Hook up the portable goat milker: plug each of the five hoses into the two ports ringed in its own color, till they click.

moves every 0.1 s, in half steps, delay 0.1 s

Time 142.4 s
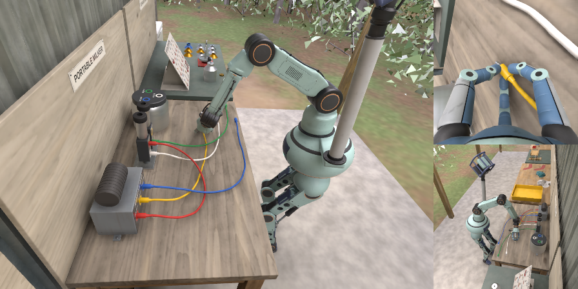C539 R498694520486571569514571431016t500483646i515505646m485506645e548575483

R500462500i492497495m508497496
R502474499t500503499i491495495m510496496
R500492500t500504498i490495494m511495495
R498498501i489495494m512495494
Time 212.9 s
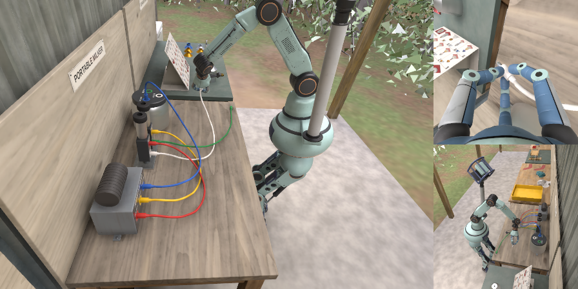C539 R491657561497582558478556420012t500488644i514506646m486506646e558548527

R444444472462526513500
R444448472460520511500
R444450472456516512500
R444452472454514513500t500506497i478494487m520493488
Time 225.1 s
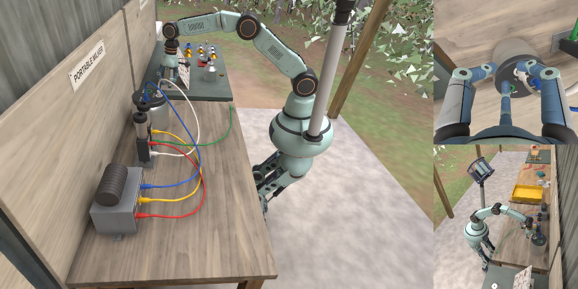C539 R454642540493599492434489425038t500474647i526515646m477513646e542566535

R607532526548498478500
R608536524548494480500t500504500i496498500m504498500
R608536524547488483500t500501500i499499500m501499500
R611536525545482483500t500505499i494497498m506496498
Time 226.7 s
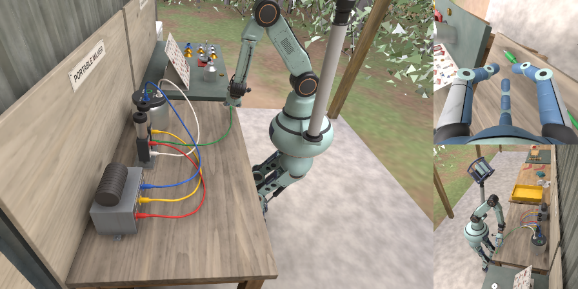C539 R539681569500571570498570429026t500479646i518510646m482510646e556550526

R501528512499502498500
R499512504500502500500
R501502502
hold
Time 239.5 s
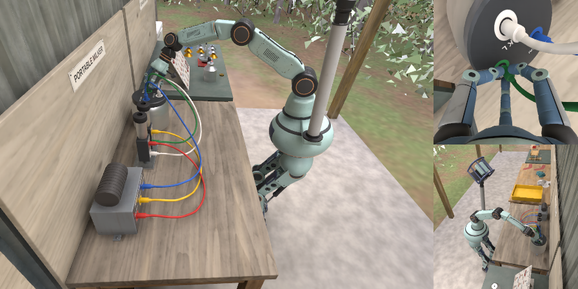C539 R427649540454583468428444459013t500488644i514505645m486508645e538575543

R497500497512516482500t500495500i504503500m497502500
R495496495512516484500
R495494495512514484500i502502500
R494492493511512487500i501502500m500500499
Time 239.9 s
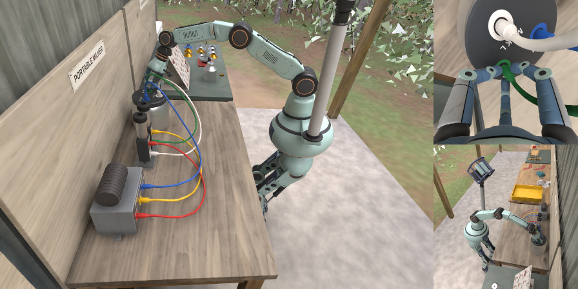C539 R426649539462590480417458464021t500484644i518507645m483510645e535578539

R495492495507510490500t500497501i501503501m499500501
R495494497506508492500t500495501i501504501m498501501
Rt500495502i502504502
Ri502504502m499501501
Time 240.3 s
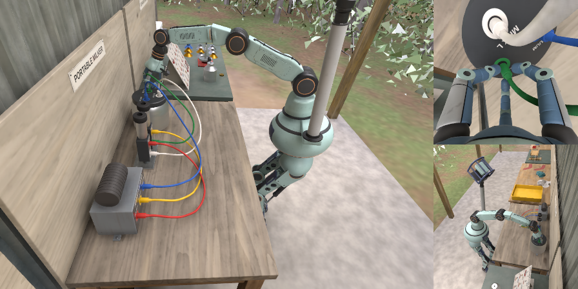C539 R426648539468594488412466468025t500480645i519510646m482510646e532584537

Rt500498501m499501501
hold
Rt500499500i501502500
R498500499
R496500499t500505500i495497499m505498500
Rt500505500i495496499
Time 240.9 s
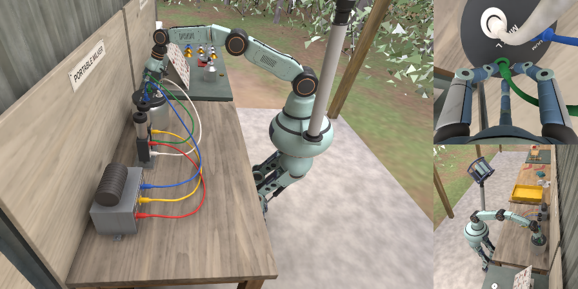C539 R425648539468594488412466468030t500477646i521513647m480511647e532585536

Rm505497499
Rt500505500i496497500m505497500
R500500500i496497500m504497500
Rt500505500i496498500m504498500
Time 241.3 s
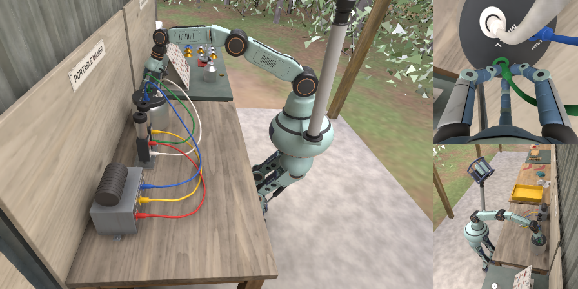C539 R425647539468594488412466468018t500484647i515509647m486508647e531585536

Rt500506497i492495496m508495496
Rt500520489i476486484m524486483
Rt500531480i464479469m536479468
Rt500533477i461478464m539477463
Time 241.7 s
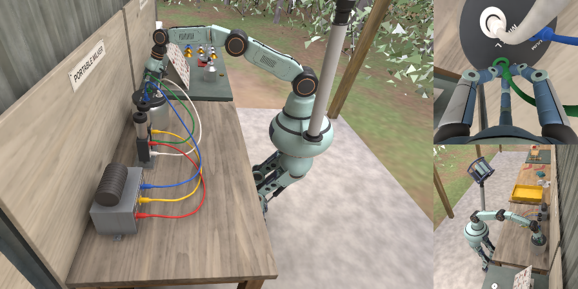C539 R425648539468594488412466468013t500486646i513507646m488507646e531585536

Rm538478463
hold
hold
R501502502494500502500
R501508504491500505500
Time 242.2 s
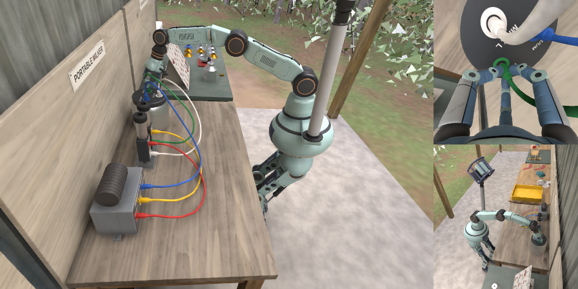C539 R425648539468594488412466468011t500487646i513507646m489507646e531586536

R499514502
R500520500
R498526501
R498530501
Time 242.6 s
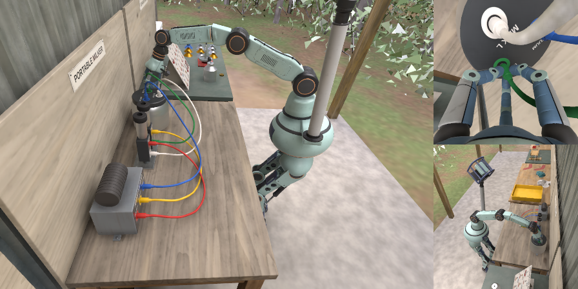C539 R426648539466593484413462469011t500488645i513508646m489508646e532584538

R498534499
R498538499
R498538499499500496500
hold
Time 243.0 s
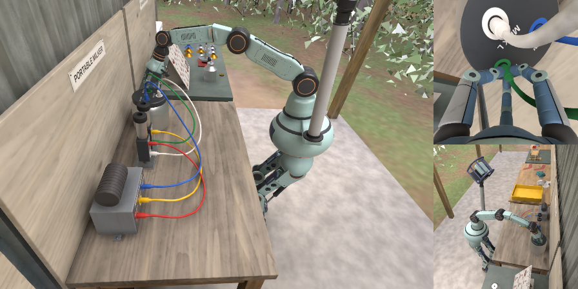C539 R426649539465592484413461469011t500490644i513509646m489509646e532583538

R496518499t500528480m537475464
R495508497
R495508497
hold
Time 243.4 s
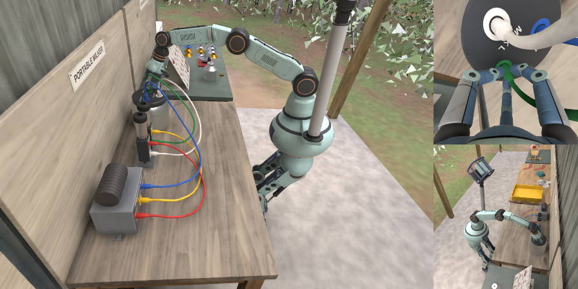C539 R426650539466593484413462469011t500489644i514508646m490509646e532584538

R498508499
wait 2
R498504499t500528481i462478465m536476465
R498500499t500519488i470483477m528481477
Rt500501498i490495493m507493493
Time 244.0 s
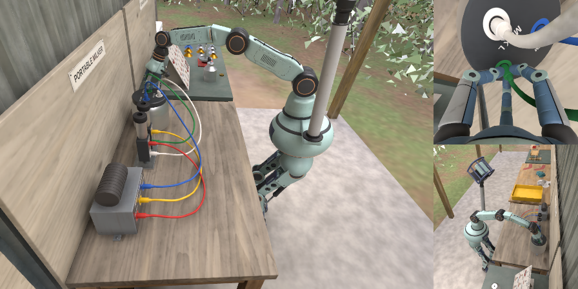C539 R426650539466593484412463469011t500489644i514508646m490509646e532584538

R498500499t500488502i506504500m491503500
R500500500t500486502i509506500m488505501
R502496501t500486503i509507501m487506502
R519482507t500494501i508506501m493503501
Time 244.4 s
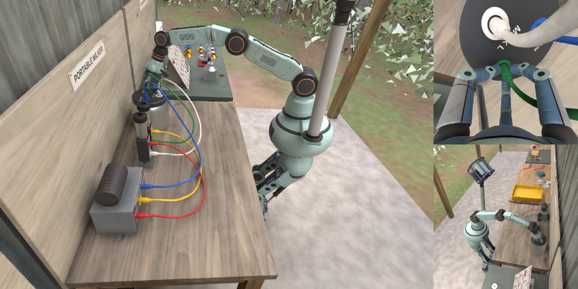C539 R425650539467593484412463469024t500479646i518509646m484510645e532584538

R535466515t500499500m498501500
R550446532499500498500t500502500i503503500
R555430547499500496500t500494500i508505500m495503500
R549418565t500482500i519512499m485509500
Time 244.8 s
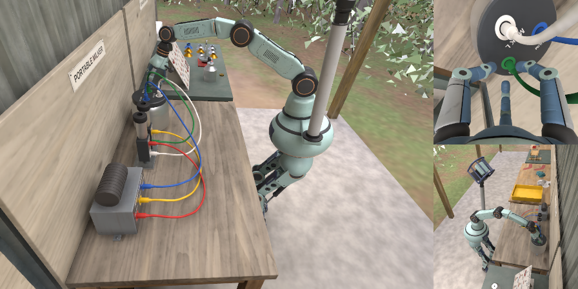C539 R432643543467593484412463469039t500474647i525515647m477513647e538573539

R542416576t500482500i516509499m485509500
R534424576i508504500
R526432570500498500500
R518444557501500502500
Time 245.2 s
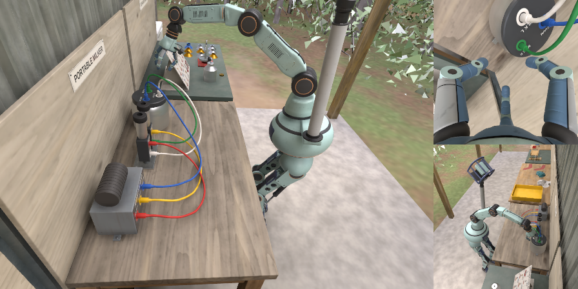C539 R441625558467593483412464469073t500456647i541524646m463521647e545564545

R513456546i499499500
R508472529
R502486516
hold
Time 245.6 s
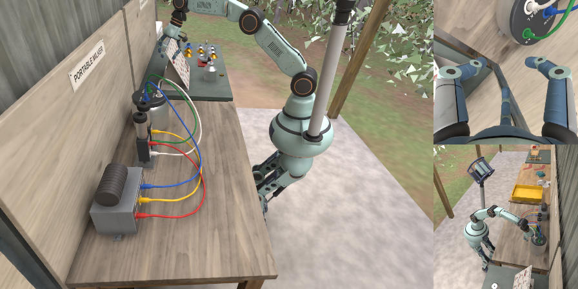C539 R444615569466593484412463469074t500455647i540523647m461522647e547564550

R500500500
hold
hold
hold
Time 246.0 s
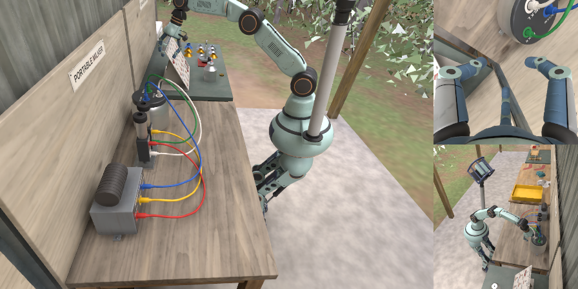C539 R444615569467593484412463469074t500455647i540523647m461522647e547565550

hold
hold
hold
hold
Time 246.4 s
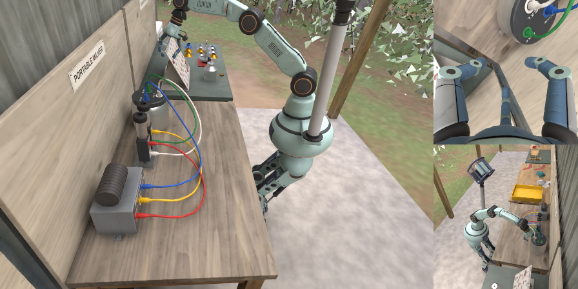C539 R444615569467593484412463469074t500455647i540523647m461522647e547565550

hold
hold
hold
hold
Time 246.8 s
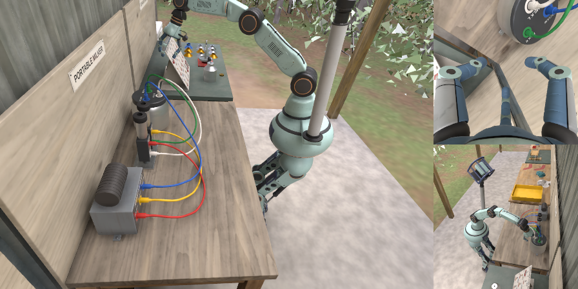C539 R444615569467593484412463469074t500455647i540523647m461522647e547565550

done
